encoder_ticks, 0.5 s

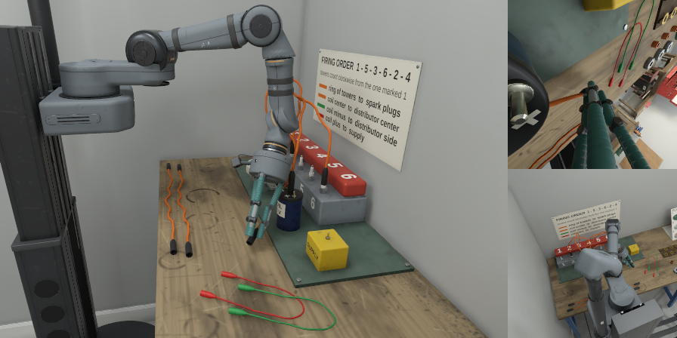R joints 5 20 69 104 -76 43 10, 414 -285 52, -38 -42 -82, 35 -89 29, 20. Torso joints 937. Base. Camera 174 -990 515, 29 88 -37, 95 -31 3
2108,2275,2835,3236,1184,2533,2159,20,937,0,0,2048

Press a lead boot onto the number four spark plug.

2124,2327,2494,3475,1197,2411,2121,10,938,0,0,2048
